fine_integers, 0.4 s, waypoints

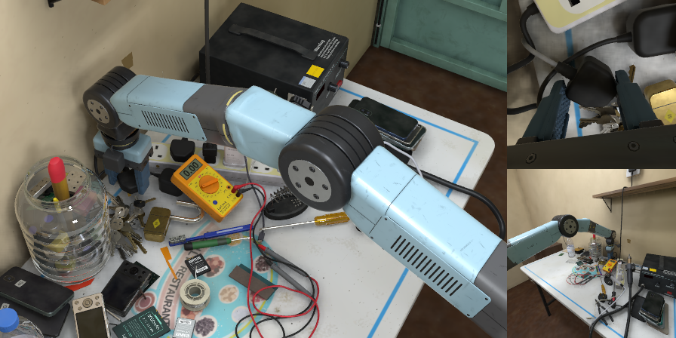R 709 -719 38, -2 -3 -100, -80 60 0, 51. Camera 784 349 1252, -19 -64 -75, -96 26 2
70862,-71883,3837,13838,-27834,228,5103

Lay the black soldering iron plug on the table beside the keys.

70841,-71818,3685,13831,-27837,237,4122
